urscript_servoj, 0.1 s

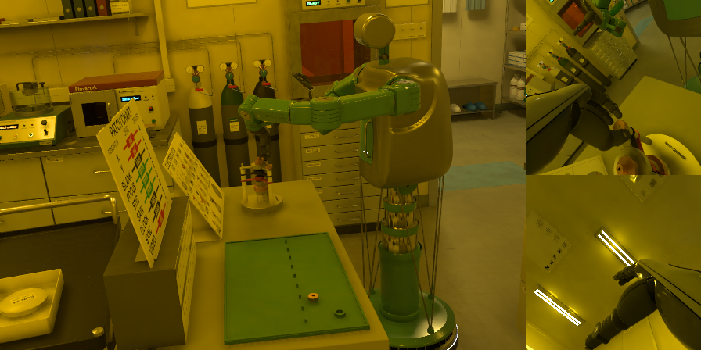R joints 41 70 -82 139 -105 -93 112, 377 -251 347, 93 0 36, -36 0 93, 96, tips 15 -12 123, 21 106 124, 4 106 125. L joints 95 28 -89 73 122 -72 -63, 520 85 173, -1 0 -100, 20 98 0, 23, tips 21 -28 124, 26 -65 124, 3 -67 125. Torso joints 331. Base. Camera 594 1918 702, -3 -95 -31, -100 6 -8
servoj([0.7174, 1.2227, -1.4240, 2.4193, -1.8409, -1.6241, 1.9479]) # right
rq_move(0) # right
set_thumb([0.015, -0.012, 0.123]) # right
set_index([0.021, 0.106, 0.124]) # right
set_middle([0.004, 0.106, 0.125]) # right
servoj([1.6636, 0.4937, -1.5507, 1.2672, 2.1207, -1.2523, -1.0926]) # left
rq_move(193) # left
set_thumb([0.021, -0.028, 0.124]) # left
set_index([0.026, -0.065, 0.124]) # left
set_middle([0.003, -0.067, 0.125]) # left
set_torso([0.331])
set_base([0.000, 0.000, 0.0000])

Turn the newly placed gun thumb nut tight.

servoj([0.7175, 1.2231, -1.4239, 2.4209, -1.8412, -1.6240, 1.9466]) # right
servoj([1.6871, 0.5673, -1.5895, 1.4065, 2.0515, -1.0976, -0.8474]) # left
rq_move(164) # left
set_thumb([0.014, -0.021, 0.124]) # left
set_index([0.024, -0.071, 0.125]) # left
set_middle([0.005, -0.069, 0.125]) # left
set_base([0.000, 0.000, 0.0003])
